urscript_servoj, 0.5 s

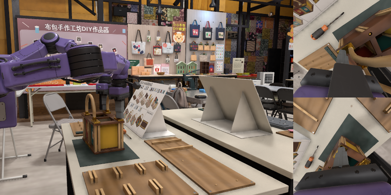R joints 103 38 80 97 -47 -105 -40, 510 -132 148, 1 1 -100, -75 -66 -1, 0. L joints 127 17 50 91 -29 -78 27, 514 68 148, 1 -1 -100, -74 -67 0, 0. Torso joints 686. Base. Camera 143 -1082 363, 46 88 -14, 89 -46 0
servoj([1.8044, 0.6625, 1.3976, 1.6958, -0.8149, -1.8324, -0.7057]) # right
rq_move(255) # right
servoj([2.2174, 0.2906, 0.8664, 1.5871, -0.5137, -1.3626, 0.4716]) # left
rq_move(255) # left
set_torso([0.686])
set_base([0.000, 0.000, 0.0000])

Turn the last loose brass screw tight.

servoj([1.9322, 0.6132, 1.2008, 1.6766, -0.7840, -1.6664, 0.2037]) # right
rq_move(254) # right
servoj([2.0176, 0.3840, 1.0789, 1.5585, -0.6777, -1.5361, -0.4031]) # left
set_torso([0.682])
set_base([0.000, 0.000, -0.0001])
